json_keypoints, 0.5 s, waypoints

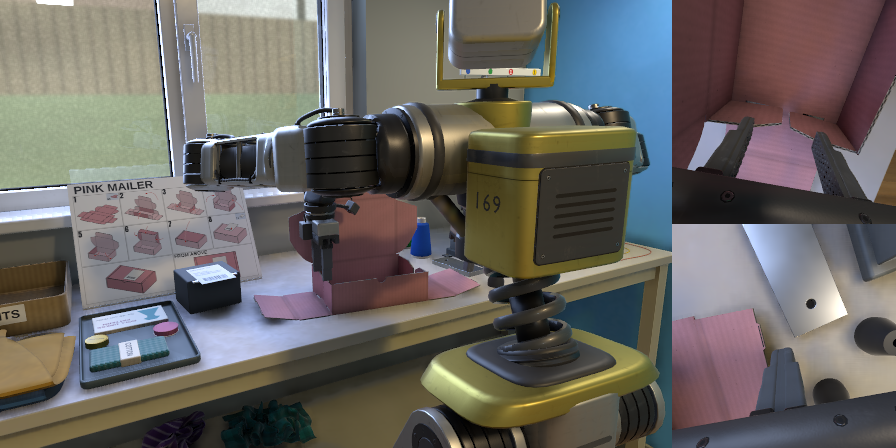R 448 -290 36, 21 -1 -98, -7 -100 0, 0. L 464 95 77, 1 -1 -100, -100 6 -1, 59. Base. Camera -527 468 420, 90 -37 -22, -39 -92 -2
{"right": {"points": [423.6, -288.7, 153.9, 449.1, -279.9, 36.5, 447.7, -299.9, 36.4]}, "left": {"points": [463.2, 95.9, 197.0, 424.6, 97.5, 76.7, 503.5, 92.8, 77.3]}, "base": [0.0, 0.0, 0.000]}

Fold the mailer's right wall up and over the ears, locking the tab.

{"right": {"points": [424.5, -279.8, 136.7, 450.8, -266.5, 19.9, 449.4, -286.6, 19.0]}, "left": {"points": [463.6, 96.7, 186.1, 423.4, 99.0, 66.3, 502.6, 94.3, 65.9]}}
